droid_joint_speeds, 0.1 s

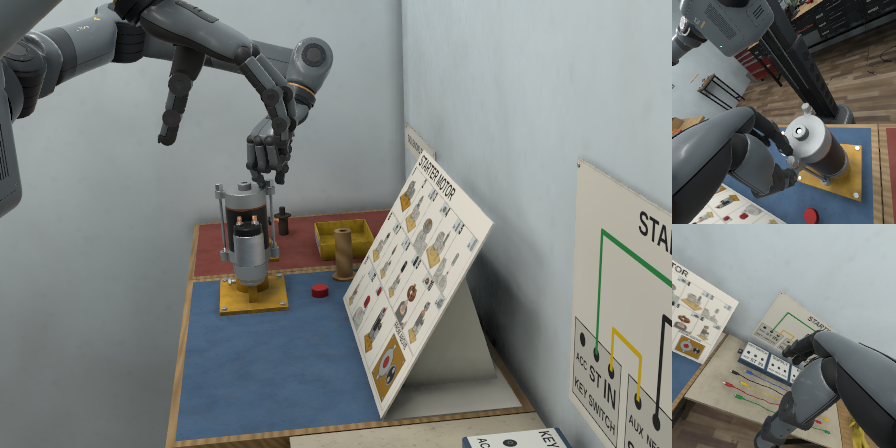R joints 57 79 -17 111 -101 96 -141, 503 -219 1285, 0 0 -100, 100 0 0, 96, tips 17 -13 122, 29 106 123, 6 107 125, -18 107 121. L joints 61 92 -79 74 -49 99 44, 447 428 1063, 1 0 -100, 61 79 1, 7, tips 15 -30 123, 25 -63 125, 6 -45 65, -13 -41 58. Torso joints 733. Base. Camera 676 -1079 1461, -7 95 -31, 100 6 -5

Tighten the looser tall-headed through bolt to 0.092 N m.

[-0.01, 0.00, 0.00, -0.01, 0.00, -0.01, -0.01, 0.00, 0.000, 0.000, 0.000, 0.000, 0.000, 0.000, 0.000, 0.000, 0.000, 0.000, 0.000, 0.000, -0.37, 0.54, 0.03, 0.49, 0.72, -1.09, 1.25, 0.90, 0.000, 0.000, 0.000, 0.002, 0.011, -0.002, 0.000, 0.003, 0.017, 0.001, -0.003, 0.017, 0.000, 0.000, 0.000, 0.00]
